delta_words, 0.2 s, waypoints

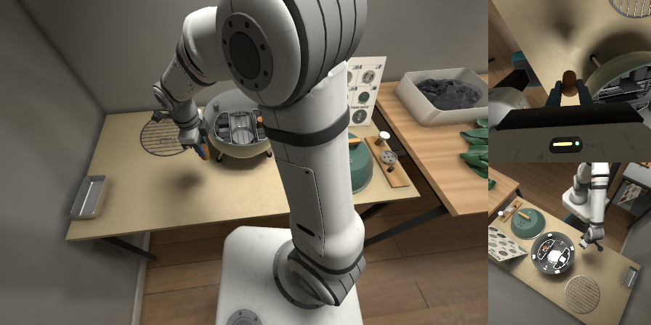R -134 536 402, 14 99 0, 6 -1 100, 29. Camera 1490, 0 84 55, 100 0 0

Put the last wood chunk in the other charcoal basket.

R right 19 up 59 away 63 tipaway 0 close 10
